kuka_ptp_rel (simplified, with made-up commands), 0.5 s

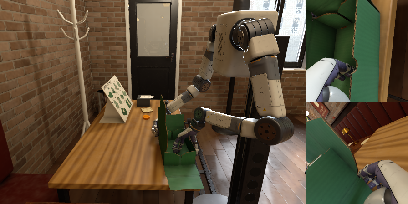R joints 6 21 -29 56 124 -66 -45, 375 -79 864, -43 88 -22, 89 45 5, 62, tips 15 14 125, 21 92 126, 4 90 125, -13 90 121, -28 91 108. L joints -12 26 -51 111 -13 -65 12, 262 95 830, -1 35 -94, -73 64 25, 96, tips 16 8 123, 21 -105 124, 4 -106 125, -12 -106 122, -29 -104 102. Torso joints 905. Base. Camera 417 995 1413, 2 -94 -33, -100 -2 0

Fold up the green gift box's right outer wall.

R: PTP_REL {A1 -0.44, A2 -0.33, A3 -0.20, A4 1.23, A5 -0.45, A6 1.06, A7 0.55}
R: GRIP(54.9)
R: SET_thumb({thumb_x 0.4, thumb_y -3.4, thumb_z 0.2})
R: SET_index({index_x -0.1, index_y -0.5, index_z -0.2})
R: SET_middle({middle_x -0.1, middle_y -2.6, middle_z 0.1})
R: SET_ring({ring_x 0.0, ring_y -3.3, ring_z 0.0})
R: SET_little({little_x -0.2, little_y -4.6, little_z 0.0})
L: PTP_REL {A1 -0.08, A2 0.09, A3 0.01, A4 0.09, A5 -0.04, A6 0.06, A7 0.05}
L: SET_index({index_x -0.1, index_y -1.2, index_z -0.1})
